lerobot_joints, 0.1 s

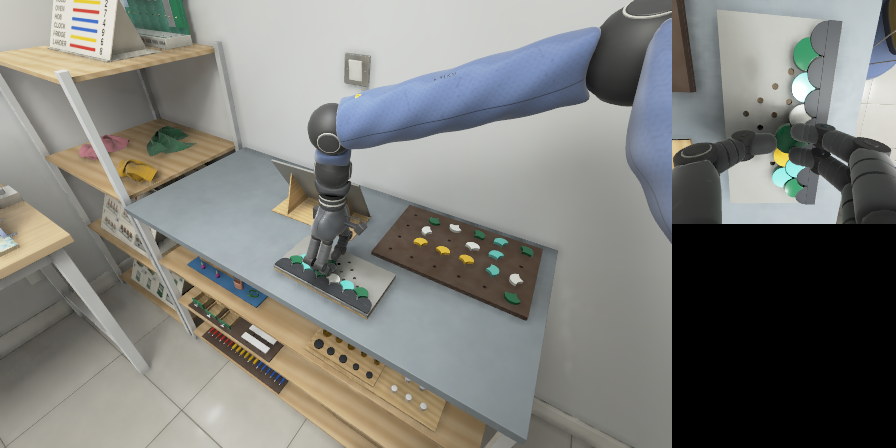R joints 107 10 -113 100 -66 15 26, 706 97 47, -4 3 -100, -89 45 5, 14, tips 0 -20 158, 15 17 160, -15 17 160. Torso joints 602. Camera 143 9 630, 78 10 -62, 13 -99 0
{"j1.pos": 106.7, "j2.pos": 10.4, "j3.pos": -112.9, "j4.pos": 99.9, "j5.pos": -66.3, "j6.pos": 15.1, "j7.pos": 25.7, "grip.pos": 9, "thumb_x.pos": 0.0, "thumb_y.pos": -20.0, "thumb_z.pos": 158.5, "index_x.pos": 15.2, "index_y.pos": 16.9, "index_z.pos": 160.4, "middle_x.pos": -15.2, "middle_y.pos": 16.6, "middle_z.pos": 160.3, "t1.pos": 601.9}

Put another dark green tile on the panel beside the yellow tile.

{"j1.pos": 106.6, "j2.pos": 10.3, "j3.pos": -113.2, "j4.pos": 99.8, "j5.pos": -66.5, "j6.pos": 15.0, "j7.pos": 25.7, "grip.pos": 0, "thumb_x.pos": 0.0, "thumb_y.pos": -16.9, "thumb_z.pos": 157.1, "index_x.pos": 15.2, "index_y.pos": 14.1, "index_z.pos": 159.3, "middle_x.pos": -15.2, "middle_y.pos": 13.3, "middle_z.pos": 158.5, "t1.pos": 601.8}
